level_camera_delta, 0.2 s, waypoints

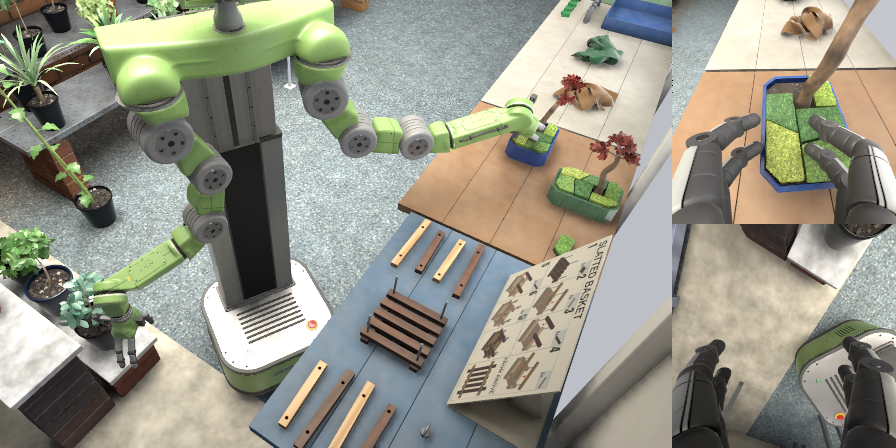R -566 1310 716, 0 100 0, 6 0 100, 126, tips 18 -74 147, 18 74 147, -18 74 147, -18 -74 147. L 645 937 1304, 44 65 62, 81 1 -58, 53, tips 18 35 147, 18 -35 147, -18 -35 147, -18 35 146. Base. Camera 1854, 2 73 68, 100 -2 0

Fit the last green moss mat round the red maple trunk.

R500500500t500500500i500500500m500500500r500500500 L498482495500500500504t500503500i500497500m500497500r500503500 B500500500
